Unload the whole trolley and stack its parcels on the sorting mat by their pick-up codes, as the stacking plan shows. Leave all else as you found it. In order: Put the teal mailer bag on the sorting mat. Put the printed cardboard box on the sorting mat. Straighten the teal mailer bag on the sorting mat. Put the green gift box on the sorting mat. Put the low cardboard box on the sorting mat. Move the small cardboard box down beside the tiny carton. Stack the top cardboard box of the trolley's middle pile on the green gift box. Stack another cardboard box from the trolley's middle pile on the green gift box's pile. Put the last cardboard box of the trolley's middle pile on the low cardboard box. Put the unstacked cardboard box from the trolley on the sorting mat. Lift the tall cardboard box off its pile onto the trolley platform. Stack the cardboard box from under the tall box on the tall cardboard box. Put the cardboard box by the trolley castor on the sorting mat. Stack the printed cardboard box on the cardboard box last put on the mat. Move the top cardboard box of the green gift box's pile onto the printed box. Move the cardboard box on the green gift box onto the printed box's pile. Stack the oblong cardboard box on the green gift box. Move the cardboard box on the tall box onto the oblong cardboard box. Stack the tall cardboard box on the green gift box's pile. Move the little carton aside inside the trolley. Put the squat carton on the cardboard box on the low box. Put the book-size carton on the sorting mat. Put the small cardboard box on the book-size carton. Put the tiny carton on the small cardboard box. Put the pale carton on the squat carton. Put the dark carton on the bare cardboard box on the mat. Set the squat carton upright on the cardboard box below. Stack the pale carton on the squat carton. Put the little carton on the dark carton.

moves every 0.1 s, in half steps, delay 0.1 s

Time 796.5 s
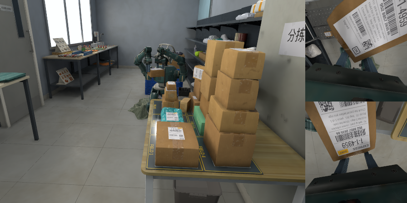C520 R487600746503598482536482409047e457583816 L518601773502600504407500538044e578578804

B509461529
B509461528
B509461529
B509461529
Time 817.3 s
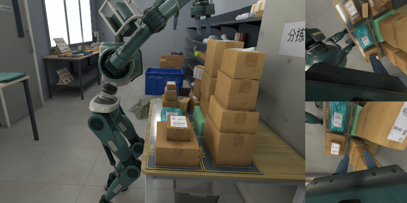C520 R563502511518598504589482542044e500489474 L521497579497600500572502431086e491475639

R500476500e499470493 L500476500e500468504
R500482500e500480496 L500482500e499478502
R500488500e500488500 L502488501e500488500
hold
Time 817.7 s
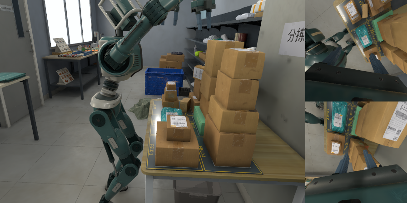C520 R563496511518598504589482542044e500482473 L521491579497600500572502431086e491467640

L500498500
hold
hold
L511506505500494500500
L524518514500488500500
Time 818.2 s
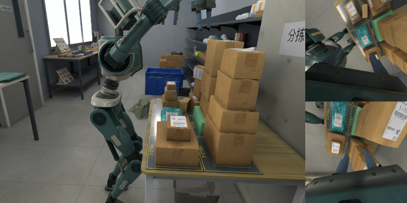C520 R563496511518598504589482542044e500482473 L521491579497600500572502431086e491467640

L542532523500482500500
L557542530500476500500
L569552537501470498500
L576558541503466499500
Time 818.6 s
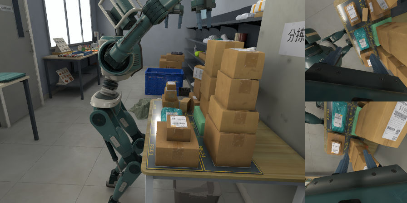C520 R563496511518598504589482542044e500482473 L532499585498600499582501443087e495472645

L578558542500464500500e520520514
L579560543501464498500e519520511
L578560544501464498500e525522508
R500500500 L578558542501464498500e529524505
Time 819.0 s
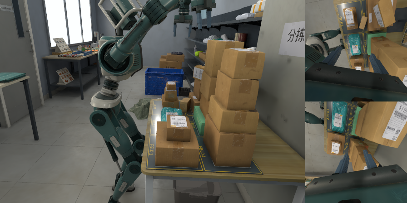C520 R563496511518598504589482542044e500482473 L547510593498600499593502465087e499475647

L579560543501464498500e530526501
L579560543501464498500e532526498
L578558542501466498500e536530495
L578560542503464499500e544544497
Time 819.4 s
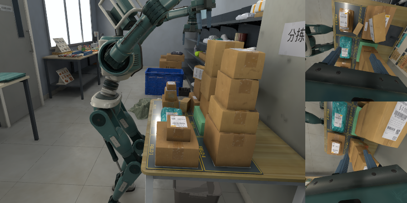C520 R563496511518598504589482542044e500482473 L564523602499600499600501491087e506481647

L578560542503464499500
L578560542501464498500
L570554538501468498500
L560546533501474498500e536544486
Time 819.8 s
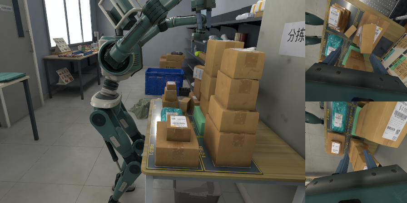C520 R563496511518598504589482542044e500482473 L583538612499600500598501522086e517493644

L546534524501480498500e528538489
L531524515501486498500
L514510507
hold
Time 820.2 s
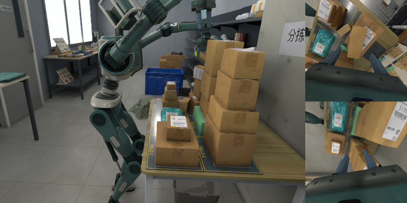C520 R563496512518598504589482542044e500481473 L592544617500600500594500534086e522498642

hold
hold
hold
L499524502
L498548504500498500500
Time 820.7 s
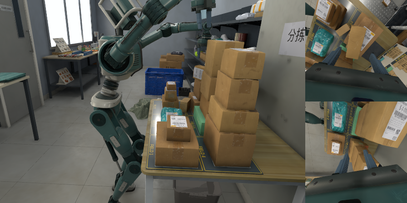C520 R563496511518598504589482542044e500481473 L592545617500600500594500535086e522499642

L497558505
L498556504
L499548502
L499538502
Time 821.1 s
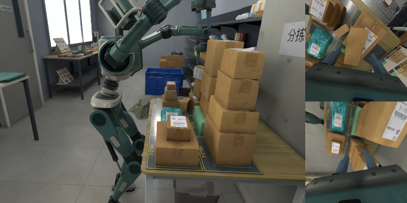C520 R563496511518598504589482542044e500481473 L592556618500600500593500536086e522502646

L497534501
L500532500
L500526500
L500520500
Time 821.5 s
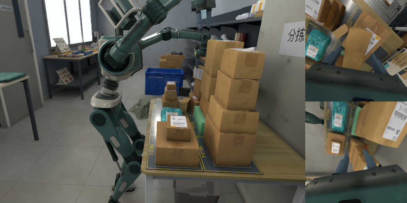C520 R563496511518598504589482542044e500481473 L592565618500600500593500536086e523506648

L500510500
hold
hold
L500500500500500500460
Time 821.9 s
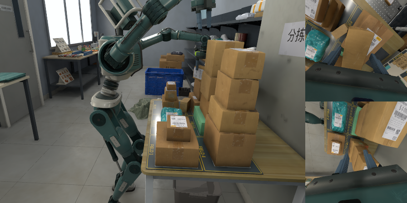C520 R563496511518598504589482542044e500481473 L592567618500600500593500536086e523507648

L500500500500500500460
L500500500500500500460
L500500500500500500460
L500500500500500500460
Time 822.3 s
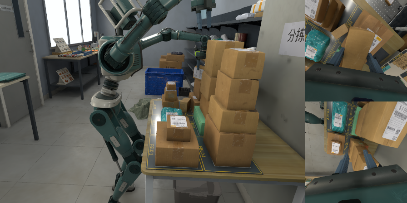C520 R563496511518598504589482542044e500481473 L592567618500600500593500536060e523507648

L500500500500500500460
L500498500500500500490
L500496500500500500490
L500494500500500500490
L501490498
L501488498
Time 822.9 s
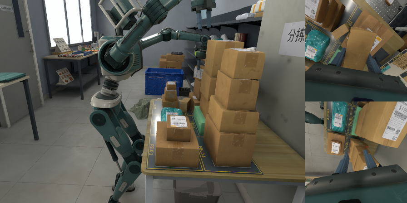C520 R563496511518598504589482542044e500481473 L592566618500600500593500536060e523506648

L500482500
L500472500
L500464500
L498464499
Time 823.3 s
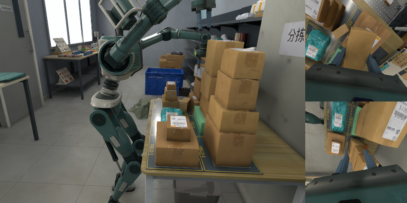C520 R563496512518598504589482542044e500481473 L592561618500600500593500536060e523505647

L498478499
hold
hold
L500488500500502500500
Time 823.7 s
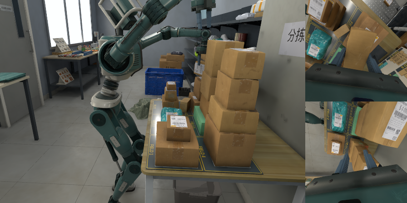C520 R563496511518598504589482542044e500481473 L592558618500600500593500535060e522504647

L500478500502504501500
L499474502506508501500
L498478504511514501500
L497486507516518503500
